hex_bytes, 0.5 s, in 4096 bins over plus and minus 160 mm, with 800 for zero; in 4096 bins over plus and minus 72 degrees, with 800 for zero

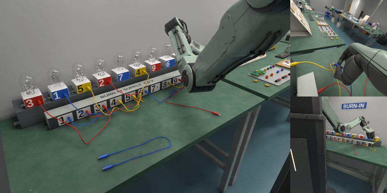R 271 415 1026, 7 95 32, 98 0 -20, 0, tips 22 43 128, 25 66 131, 8 54 75, -13 52 67. Base. Camera 554, 0 51 86, 100 0 0

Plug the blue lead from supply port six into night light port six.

8CA6298E89157DE4C7FFF800800800800800800800800800800800800800800800
